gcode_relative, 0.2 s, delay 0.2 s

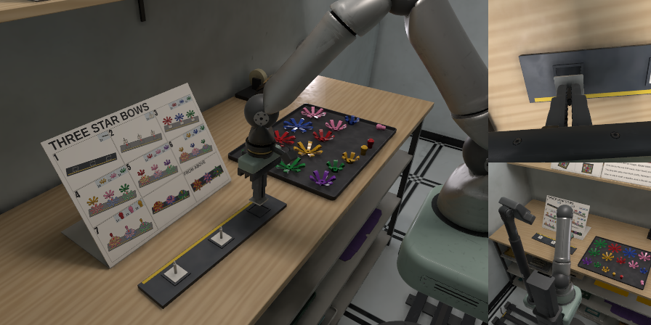R 482 201 865, 0 0 -100, 7 100 0, 5. Camera 50 863 1455, 49 -68 -53, -81 -59 0

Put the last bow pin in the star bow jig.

G91 G1 X0.3 Y-0.2 Z-11.4 A0.0 B0.0 C0.0 S0.0
